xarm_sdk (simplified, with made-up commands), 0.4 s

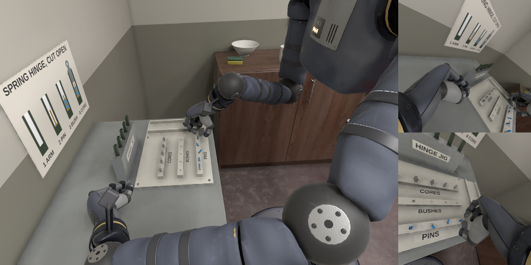R 409 -107 22, 0 0 -100, 80 -60 0, 2, tips 17 35 106, 18 60 107, 7 44 69, -10 41 61, -22 40 55. L 592 140 69, -37 -86 -34, -92 40 0, 0, tips 14 -39 123, 21 -48 125, 4 -49 125, -12 -51 122, -28 -53 110. Base. Camera 436 547 499, -4 -81 -58, -100 7 -3
right.set_servo_cartesian([408.9, -107.3, 21.7, 179.9, -0.1, 53.4])
right.set_gripper_position(18)
right.move_thumb(16.9, 34.7, 105.6)
right.move_index(18.3, 59.8, 107.0)
right.move_middle(6.6, 43.7, 69.0)
right.move_ring(-10.1, 40.9, 60.9)
right.move_little(-21.9, 40.1, 55.2)
left.set_servo_cartesian([592.4, 139.5, 69.0, -179.9, -69.9, -113.5])
left.set_gripper_position(0)
left.move_thumb(13.6, -39.4, 122.9)
left.move_index(21.3, -48.3, 124.9)
left.move_middle(3.8, -49.0, 124.5)
left.move_ring(-12.3, -50.9, 121.8)
left.move_little(-27.6, -53.1, 109.6)
base.move(0.0, 0.0, 0.0)

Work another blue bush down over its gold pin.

right.set_servo_cartesian([408.5, -104.2, 16.5, 179.9, -0.1, 53.4])
right.set_gripper_position(26)
right.move_thumb(16.9, 33.7, 106.2)
right.move_index(18.3, 60.4, 107.1)
right.move_middle(6.6, 44.0, 73.2)
right.move_ring(-10.1, 39.9, 65.9)
right.move_little(-20.9, 39.1, 59.2)
left.set_servo_cartesian([592.3, 139.4, 68.1, -180.0, -69.9, -113.4])
left.move_thumb(14.3, -42.2, 122.8)
left.move_index(22.3, -51.3, 124.9)
left.move_middle(3.9, -49.3, 123.9)
left.move_ring(-12.3, -51.2, 121.7)
left.move_little(-27.5, -53.5, 109.6)
base.move(0.1, 0.0, 0.0)
